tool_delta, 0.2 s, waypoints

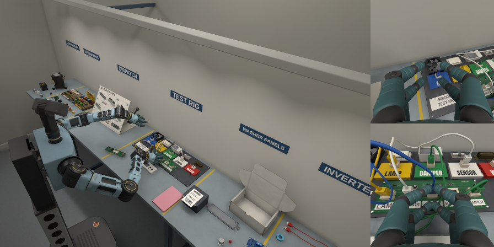R -130 1171 1247, 58 60 55, 71 -4 -70, 0, tips 19 -7 130, 19 9 132, -19 4 130, -19 -5 130. L -270 1025 1485, 67 62 42, 53 0 -85, 27, tips 19 22 131, 19 -21 131, -19 -21 131, -19 21 131. Base. Camera 1219, 3 57 82, 100 -5 0

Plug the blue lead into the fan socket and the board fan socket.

R493499507500498500499t500523486i500463473m500466474r500533474 L500500502500500500499t500500500i500500500m500500500r500500500 B500500500
